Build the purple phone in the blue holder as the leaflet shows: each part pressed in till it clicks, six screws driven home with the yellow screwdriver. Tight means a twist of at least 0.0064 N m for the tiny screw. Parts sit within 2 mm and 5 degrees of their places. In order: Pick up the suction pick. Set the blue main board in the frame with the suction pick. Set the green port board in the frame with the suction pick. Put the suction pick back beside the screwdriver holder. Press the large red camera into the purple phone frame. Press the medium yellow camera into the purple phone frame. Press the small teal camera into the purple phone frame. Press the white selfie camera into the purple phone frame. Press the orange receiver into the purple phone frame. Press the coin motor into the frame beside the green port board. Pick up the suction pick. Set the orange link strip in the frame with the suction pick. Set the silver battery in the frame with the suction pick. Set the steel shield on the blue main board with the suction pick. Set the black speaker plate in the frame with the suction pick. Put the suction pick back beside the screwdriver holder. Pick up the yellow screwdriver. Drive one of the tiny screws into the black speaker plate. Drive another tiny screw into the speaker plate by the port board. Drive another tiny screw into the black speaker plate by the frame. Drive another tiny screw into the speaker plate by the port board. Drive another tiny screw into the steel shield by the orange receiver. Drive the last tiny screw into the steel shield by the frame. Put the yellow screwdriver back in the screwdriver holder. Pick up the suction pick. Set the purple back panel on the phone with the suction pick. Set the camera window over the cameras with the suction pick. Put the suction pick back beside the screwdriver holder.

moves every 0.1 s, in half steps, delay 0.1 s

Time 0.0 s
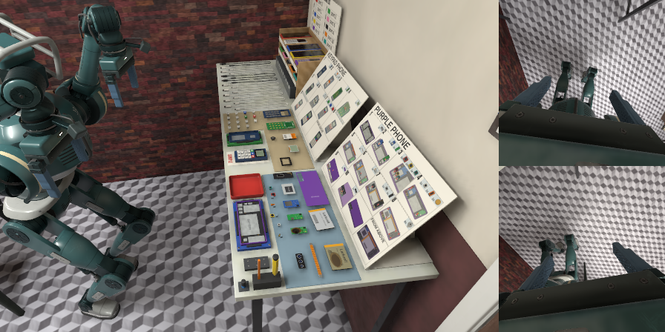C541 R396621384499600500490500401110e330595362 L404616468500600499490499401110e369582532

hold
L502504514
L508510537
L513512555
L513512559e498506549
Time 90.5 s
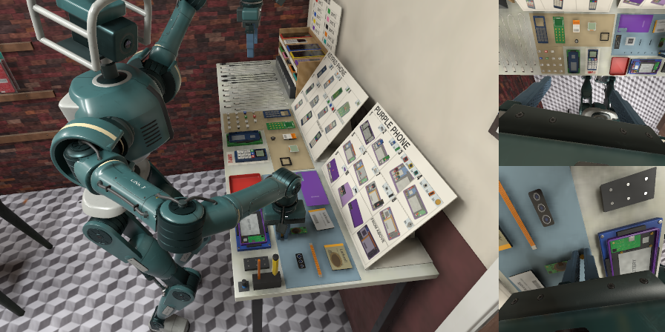C541 R518693394500600500400500493009e465618345 L499597507500600499489499401110e449567557

R500498500
R500490500
R500480500500494500500
R500480500500464500500
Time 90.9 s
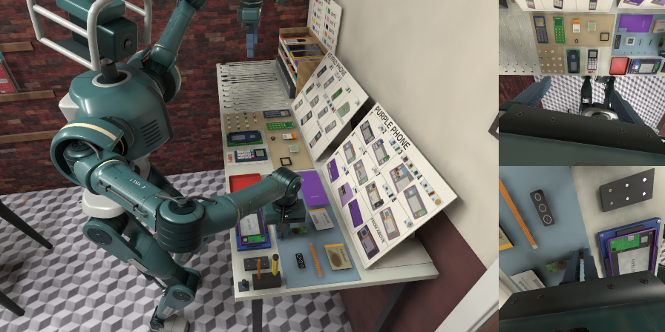C541 R518691394500600500400500492009e464617345 L499597507500600499489499401110e449567557

R498484500500430500500
R486484498500404500500
R471482496500392500500
R451488496500386500500e476486474
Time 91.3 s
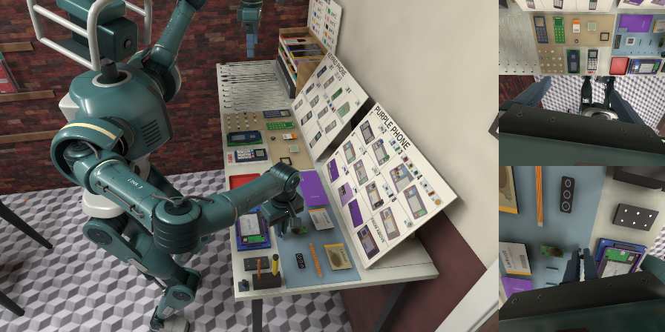C541 R515687394500600501425500434009e462616343 L499597507500600499489499401110e449567557

R434494494500384500500
R426498494500386500500
R426500494500386500500
R437506496498384500500
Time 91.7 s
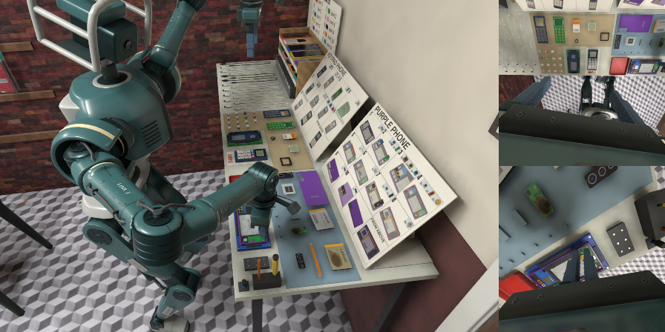C541 R502686392501600501490501401009e457615337 L499597507500600499489499401110e449568556

R451512498498392500500e479500483
R469514499500426502500e491500493
R486512500500462502500
R496508501500486500500
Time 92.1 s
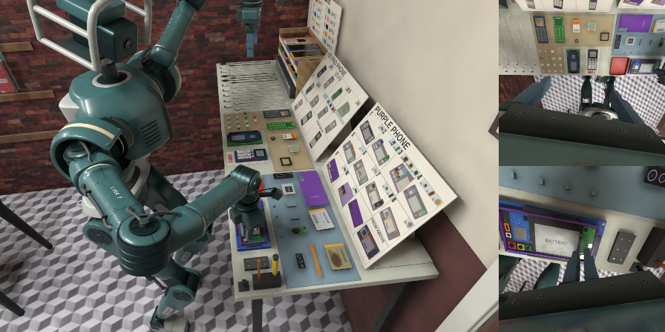C541 R493689392500600501554501416009e451615332 L499597506500600499489499401110e449567557

R498504500500496500500
hold
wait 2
R500504498
R497510496
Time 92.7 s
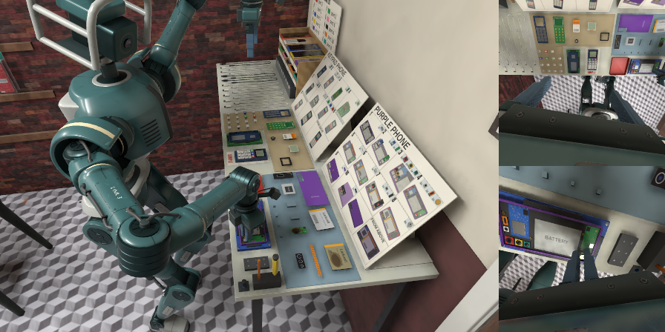C541 R493689392500600501556501417009e451615332 L499597507500600499489499401110e449567557

R495510497
R498506498
hold
hold
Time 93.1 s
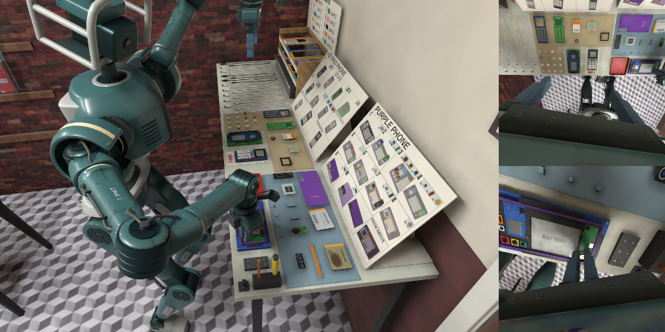C541 R492691392500600501556501417009e451616332 L499597507500600499489499401110e449567557

hold
R500500500
hold
hold
R500500500498498500505
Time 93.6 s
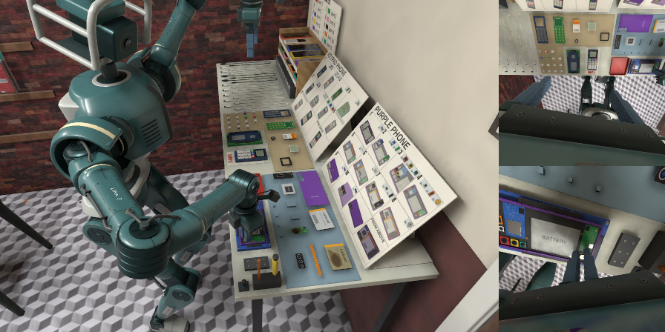C541 R492691392500600501556501417009e451616332 L499597507500600499489499401110e449567557

hold
R500500500500500500500
hold
R502498498
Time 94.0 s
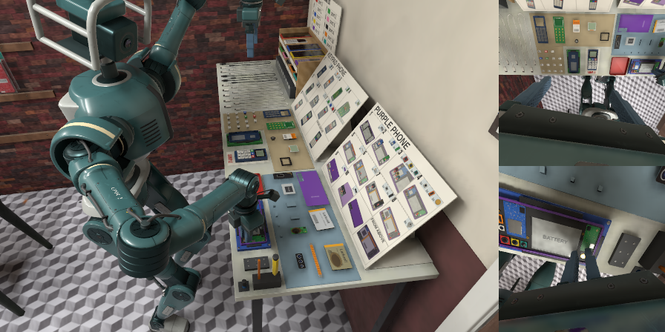C541 R492691392500600501556501417013e451616332 L499597507500600499489499401110e449567557

R502496498
R501494496500500500497
hold
R499496494498500500497
hold
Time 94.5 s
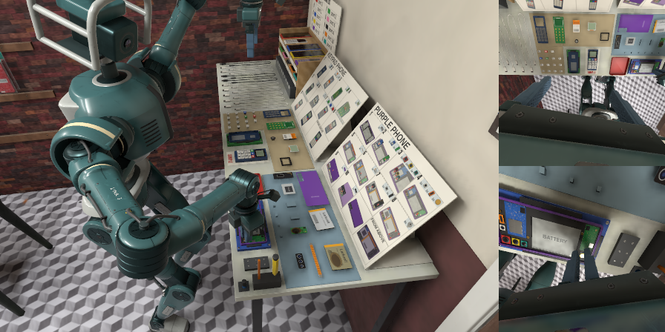C541 R492690391500600501556501417007e451616332 L499597506500600499489499401110e449567557

R500502498500502500497
hold
R500508500500500500500
R500514500
